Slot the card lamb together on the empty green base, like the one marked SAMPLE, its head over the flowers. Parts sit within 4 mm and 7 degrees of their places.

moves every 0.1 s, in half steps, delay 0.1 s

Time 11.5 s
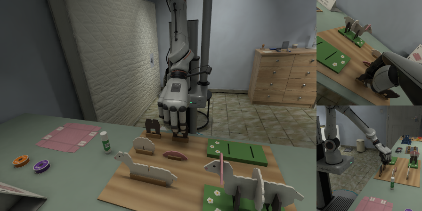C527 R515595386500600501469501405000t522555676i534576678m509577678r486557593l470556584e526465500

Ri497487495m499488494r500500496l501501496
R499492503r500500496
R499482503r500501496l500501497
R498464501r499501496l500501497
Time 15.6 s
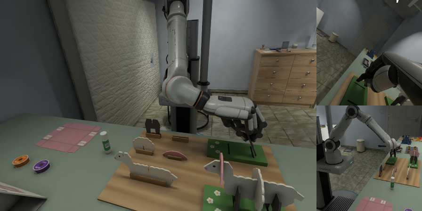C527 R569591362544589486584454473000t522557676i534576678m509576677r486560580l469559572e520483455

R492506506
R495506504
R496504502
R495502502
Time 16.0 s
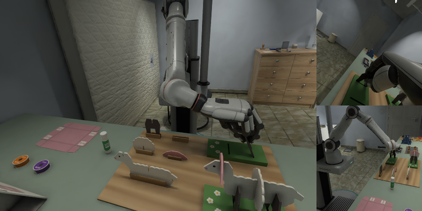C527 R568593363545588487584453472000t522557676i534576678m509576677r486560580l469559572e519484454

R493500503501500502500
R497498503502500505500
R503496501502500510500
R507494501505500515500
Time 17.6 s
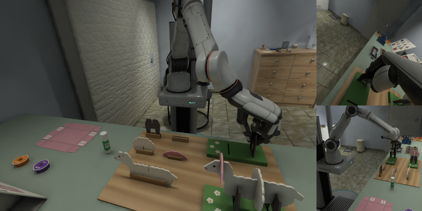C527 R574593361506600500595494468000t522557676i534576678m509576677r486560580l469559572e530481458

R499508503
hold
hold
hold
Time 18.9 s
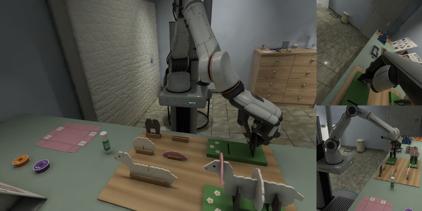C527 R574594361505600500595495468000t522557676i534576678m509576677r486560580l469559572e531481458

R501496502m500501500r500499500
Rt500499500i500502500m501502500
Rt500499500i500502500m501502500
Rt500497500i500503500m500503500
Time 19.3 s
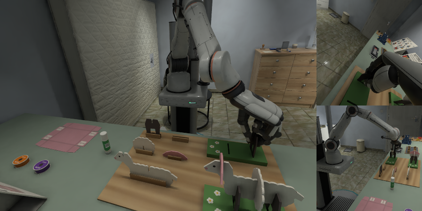C527 R574594361505600500595495468002t521554676i534578678m509578678r486559580l469559572e531481458

Rt500491500i500510500m500509500r500499506l500499502
Rm500509500r500499505l501497508
R499494503r500498510l501498505
R499482503r500499507l500499503
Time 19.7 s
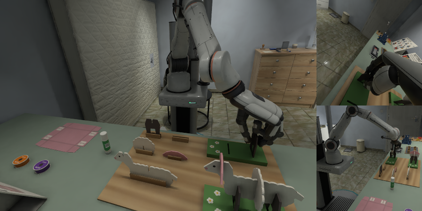C527 R574594361505600500595495468018t521547676i534586678m509586678r486558584l469557575e531481458

R497466503r500499506l501498504
R495444502
R485434507500506500500r500500503l501499504
R462444517500518500500t500499500
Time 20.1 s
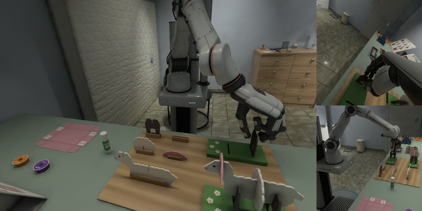C527 R574587361505600499595495468022t521545676i534588678m510588678r486557592l470555581e530479461

R436464528502530499500l500501502
R417478535503542501500
R408488539501550502500
R402492541502552504500
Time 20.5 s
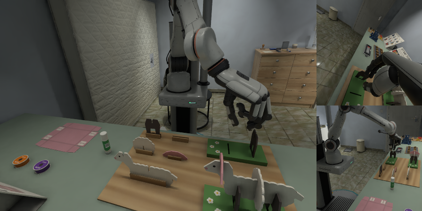C527 R562578366505600499586495449023t521544676i534588678m510589678r486557594l470555584e527472474

R401496542502552504500
R402496539502552504500
R400496540502552504500
R400498540504552505500
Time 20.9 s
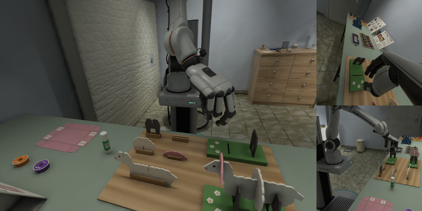C527 R541577374504600498559496419023t521544676i534588678m510589678r486557594l470555584e524467491

R402498541504552505500
R400498540502552505500
R402496539502552505500
R401498538502552505500
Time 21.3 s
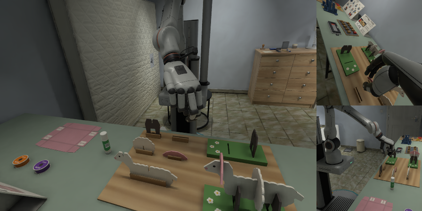C527 R519577383503600498523498403023t521544676i534588678m510589678r486557594l470555584e525465504

R401500538502552505500
R404504536504548505500
R414508534504542505500
R431516526502530505500
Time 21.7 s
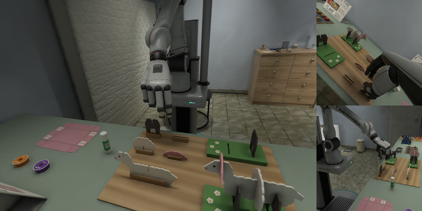C527 R498577391502600499485499401023t521544676i534588678m510589678r486557594l470555584e527465512

R450522520502516505500
R468522512502508505500
R485516507
R495510502
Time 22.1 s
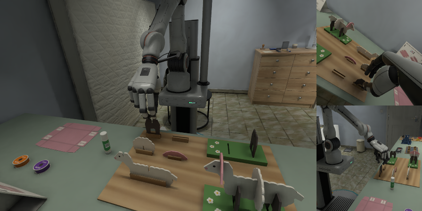C527 R487580395501600499469499405023t521544676i534588678m510589678r486557594l470555584e527465511

hold
hold
hold
hold
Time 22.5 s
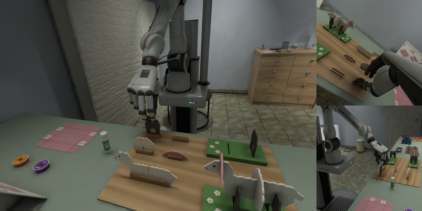C527 R486582395499600500469500405023t521544676i534588678m510589678r486557594l470555584e527465511

hold
R500500500
R502500499
hold
hold
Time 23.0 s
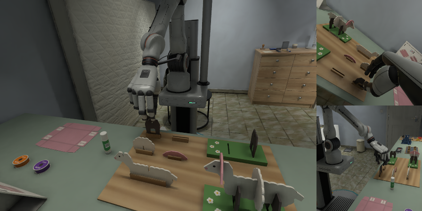C527 R486582395499600500469500405023t521544676i534588678m510589678r486557594l470555584e527465511

R497514503
R497530503502500499500t500502500i500496500m499498500
R496546502t500504500i500494500m499495500
R496550502i500494499
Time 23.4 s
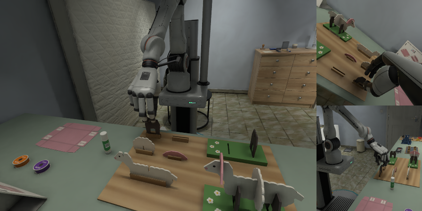C527 R486585396499600501470500405022t521544676i534588678m509588678r486557594l470555584e526465509

R497542503t500504500i500494499m500495500
R499526503t500503500i500495500m500495500
Rt500503500m500495500
Rt500503500i500496500m500495500
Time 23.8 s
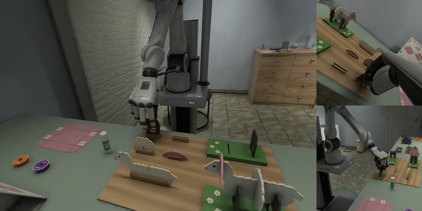C527 R485594396500600501470501405010t522549676i534580678m509581678r486557594l470555584e524465503

R500498500t500504500i500495500m500495500
Rt500504500m500495500
Rt500501500i499499500
Rt501509497i498496498m500497498r500500498l500500499
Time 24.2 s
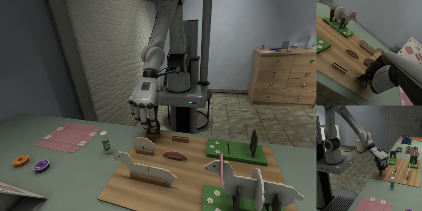C527 R485594396499600501469501405002t522552677i534575678m509575678r486557594l470555584e523465503

Rt502519493i497491496m500493495r500500496l501501496
Rt503527490i497487495m499489494r500500496
Rt502525491m499489494r500500496l501501496
R499492503i497487495m499488494r500500496l501501497
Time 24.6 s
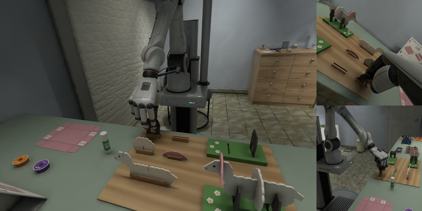C527 R485594396499600501469501405000t522555676i533575678m509575677r486557590l470556581e524465503

R499482503r500500496l501501497
R501464502r500501496l500501497
R504452500499496498500r500501496l500501497
R519454494497486497500
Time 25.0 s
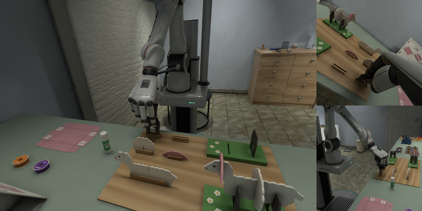C527 R486591396499600500469500405000t522555676i533575678m510575677r486557586l470557577e525465505

R534464487494478496500r499501496l500501497
R543476483491472495500
R543488483490470493500
R543494483490468493500r500502498l500501499
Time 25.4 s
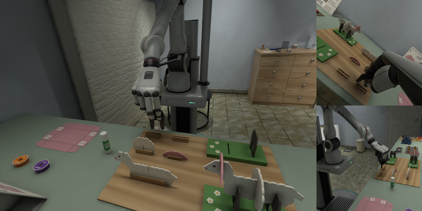C527 R492583393501600497484497401000t522555676i533575678m510575677r486558581l469559573e527465510

R548496481490464491500
R556498479487460490500
R564500476484454489500
R567502473483452490500
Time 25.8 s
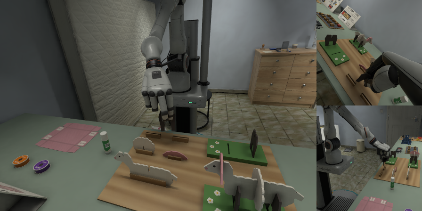C527 R503582389507599491510490401000t522555676i533575678m510575677r486560579l469560572e525465506

R568502470482450488500
R570502471484448488500
R570502471484446488500
R570504471484448488500
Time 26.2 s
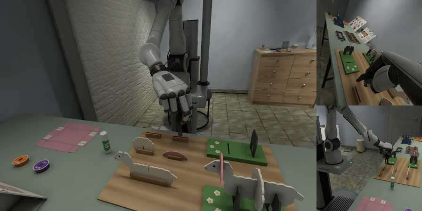C527 R518582382517597484545478413000t522555676i533575678m510575677r486560579l469560572e521466496

R570506471484448488500
R568506472484448488500
R568508472485448487500
R567510473486450489500
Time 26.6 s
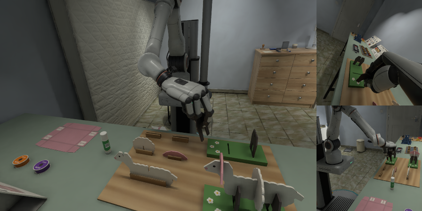C527 R534583376530594482572465440000t522555676i533575678m510575677r486560579l469560572e516470480

R558516474487456490500
R552522479490466491500
R541526484494478492500
R523522492498490495500
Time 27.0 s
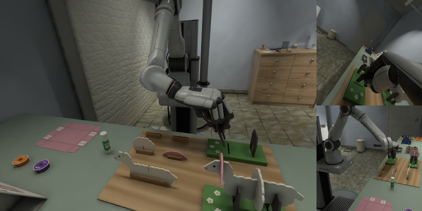C527 R548586370541590485585457470000t522555676i533575678m510575677r486560579l469560572e514479463

R510514498
R501506502
R499502503
hold
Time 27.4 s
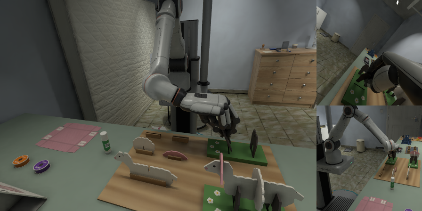C527 R551590369543589486585455474000t522555676i533575678m510575677r486560579l469560572e514482459

hold
hold
R495502502499500498500
R492506501
R492508501501500497500
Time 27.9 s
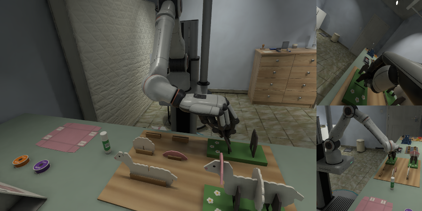C527 R551591369544589486585454474000t522555676i533575678m510575677r486560579l469560572e513482458

R495506502
R495506504
R497504503
R497504503
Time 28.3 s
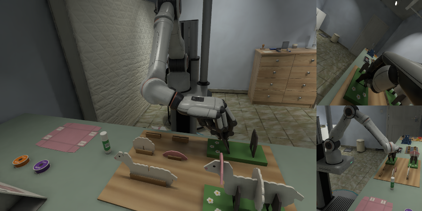C527 R550593369545588487584453474000t522555676i533575678m510575677r486560579l469560572e512483457

R496502502501500502500
R496498502502500505500
R503496501504500509500
R509494500505500515500
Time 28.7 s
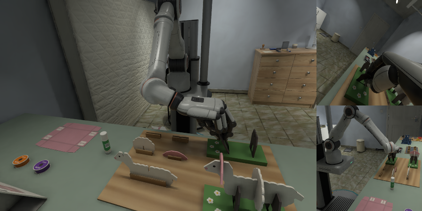C527 R549593369543590488585456473000t522555676i533575678m510575677r486560579l469560572e512483457

R513494499505500522500
R514494498505500522500
R513494499506500519500
R513496499505500517500
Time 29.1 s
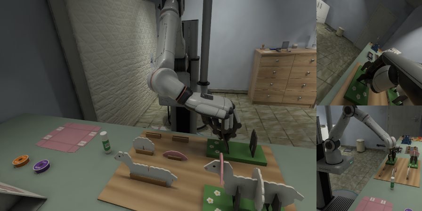C527 R551593368530595492591469471000t522555676i533575678m510575677r486560579l469560572e516480460

R514496498503500516500
R514496498503500516500
R513498499505500515500
R513498499505500515500
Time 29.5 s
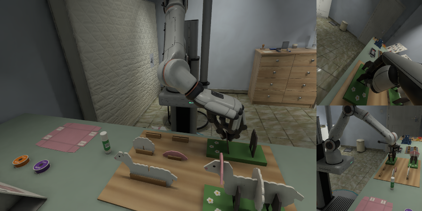C527 R554592367518598496594482471000t522555676i533575678m510575677r486560579l469560572e520479461

R514498498503500516500
R514498498503500516500
R508500499503500512500
R503504501i498488495m498488494r499501500
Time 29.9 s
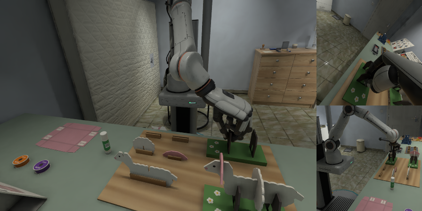C527 R556593367506600500595494470000t522555676i533575678m510575677r486560579l469560572e524478462

R499508503
hold
R499500503
hold
hold
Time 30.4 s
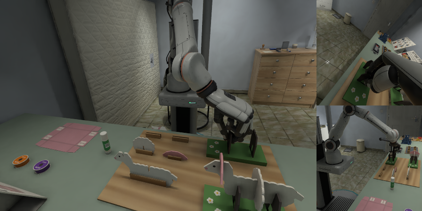C527 R556594367505600500595495470000t522555676i534574678m509575677r485561580l469560572e524479461

R499498503t501512496i498495498m499494497
Rt501500500i500499500m500499500
Rt500499500i500501500m500501500
R499498503t500499500i500501500m500502500
Rt500499500i500502500m500502500
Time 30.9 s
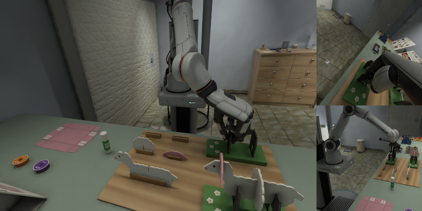C527 R556594367505600500595495470002t522553676i534576678m509576678r485561580l469560572e524479461

Rt500498500i500503500m500503500
Rt500491500i500512500m500510500r500500504l501497503
Rt500491500m500511500r500498505l500498504
R497496503t500495500r500497510l501497508
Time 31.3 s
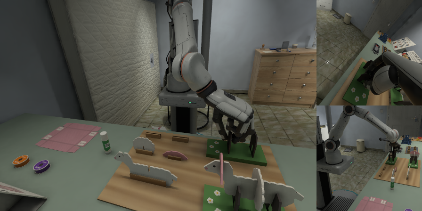C527 R556594367505600500595495470015t522547676i534584678m509583678r486560582l469558574e524479461

Rl500499505
Rr500501505
Rr500500503l501500502
Rr500500503l501500502
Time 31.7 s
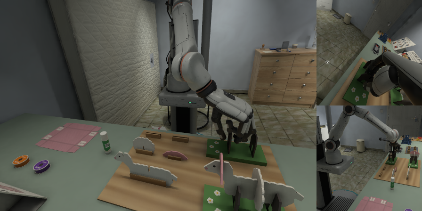C527 R556594367505600500595495470023t522544676i534588678m509589678r486558591l469556580e524479462

Rl501500502
R499490503r500499502l500500502
R499476503
R496456502l501499502
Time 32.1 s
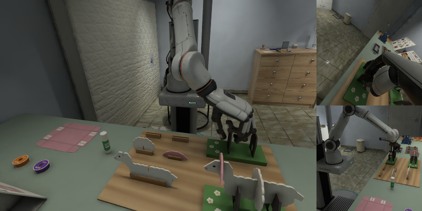C527 R556593367505600500595495470023t522544676i534588678m509589678r486557594l469556583e524478462

R494436501500502500500
R477436493500514500500
R451456483501530502500
R431478474503544501500
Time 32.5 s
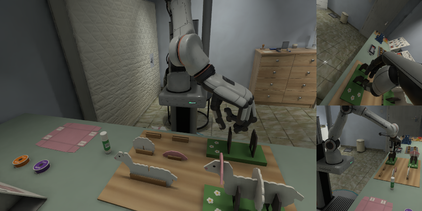C527 R552581365505600499593495463023t522544676i534588678m509589678r486557594l470555585e524475467

R423490469501552502500
R415498468501556502500
R414502468501556502500
R413502467500558504500
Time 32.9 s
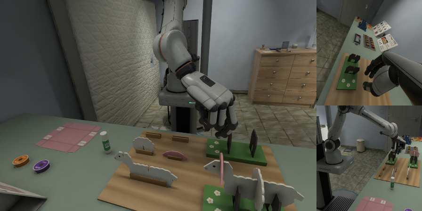C527 R535579358504600500571497430023t522544676i534588678m509589678r486557594l470555585e521474471

R415502466500558504500
R415504466500558504500
R415504468500556504500
R418504469499554507500
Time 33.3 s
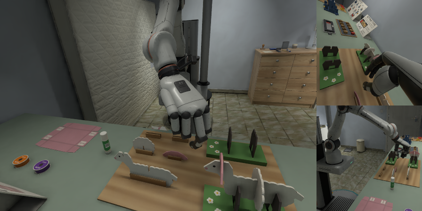C527 R517580350503600500536499407023t522544676i534588678m509589678r486557594l470555585e518473472

R420502468499554507500
R425504470500552504500
R429508473500548504500
R433512473501544506500
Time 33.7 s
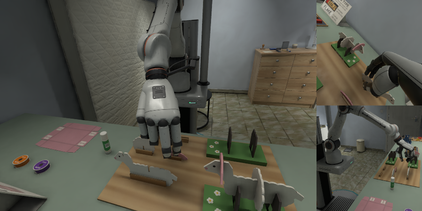C527 R500582343502600501497501400023t522544676i534588678m509589678r486557594l470555585e517475470

R440516474499538507500
R449522479498530505500
R466524487500518504500
R482520495
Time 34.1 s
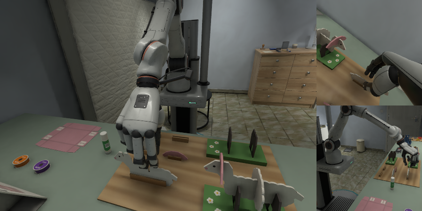C527 R488586338501600501471501404023t522544676i534588678m509589678r486557594l470555585e515478464

R494512501
hold
hold
hold
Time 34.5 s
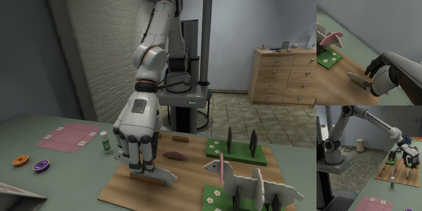C527 R486588338500600501470501405023t522544676i534588678m509589678r486557594l470555585e514479462

R501510502
R503522501t500502500i499496500m500498500
R503536501500502500500t500504500i499494500m500495500
R501540502i500494499
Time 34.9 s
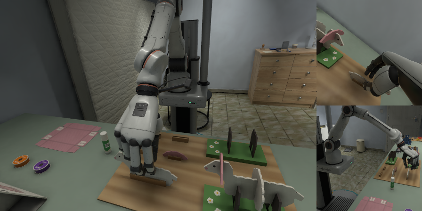C527 R487591337499600501470501405020t522545676i534586678m509588678r486557594l470555585e514480461

R501532502t499504500i500494499m500495500
R499516503t499503500i500495500m500495500
R499506503t500504500m500495500
Rt500504500i500496500m500495500
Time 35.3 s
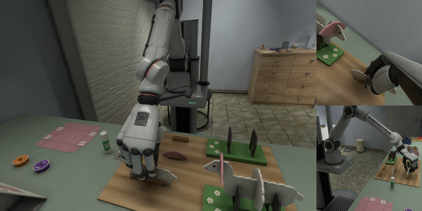C527 R487598338499600501469501405008t521550676i534579678m509581678r486557594l470555585e514482458

Rt500504500i500495500m500495500
Rt500504500i500495500m500495500
Rt500503499i499498499m500498499r500500499
Rt501514495i498494497m500495496r500501496l500501497
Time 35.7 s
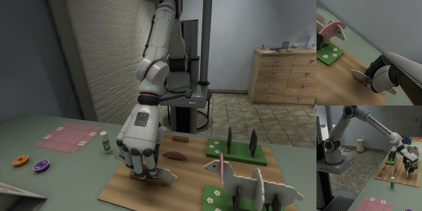C527 R487598338499600501469501405001t521553677i534575679m509576678r486557594l470555585e514482458

Rt503524491i497490495m499491494r500500496l501500496
Rt503526490i497488495m499489494r500500496l501501496
R501496502i497487495m499488495r500500496l501501496
R501490502r500500496
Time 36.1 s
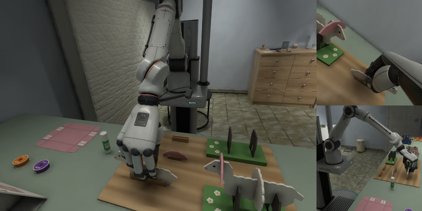C527 R487598338499600501469501405000t521556676i533575678m509576677r486557590l470556580e514482458

R501478502r500501496l500501497
R501460502r500501496l500501497
R506446504
R525442511m499489494r500501496l500501497
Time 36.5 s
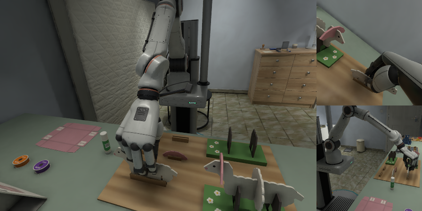C527 R487592338499600501469500405000t521556676i533575678m509575678r486558584l470558576e514481460

R550448519500500500500
R575456526498500501500
R593464531498498501500r499502498l500501498
R599470535
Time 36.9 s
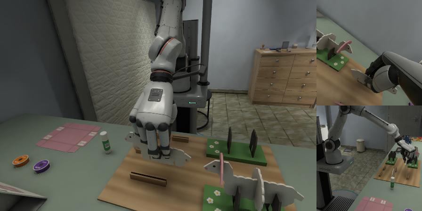C527 R500582342499600499469499405000t521556676i533575678m509575677r486558581l469559573e519475468

R601474536500498500500
R604476537r500502499
R604478537500500500500
R601478536500500500500
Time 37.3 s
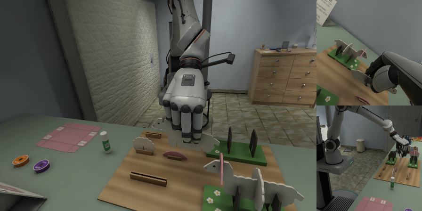C527 R522576349498600498470497405000t521556676i533575678m509575677r486561579l469560572e526470478

R603476535500498500500
R601476536500498500500
R603478535500498500500
R601482534
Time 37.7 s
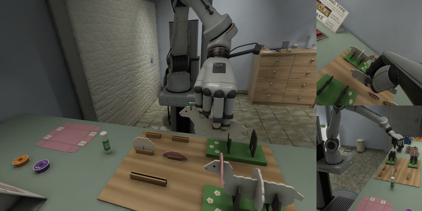C527 R544571356497600496471495404000t521556676i533575678m509575677r486561579l469560572e531468485

R596486534500498500500
R580496528
R563508522
R536516512501500497500
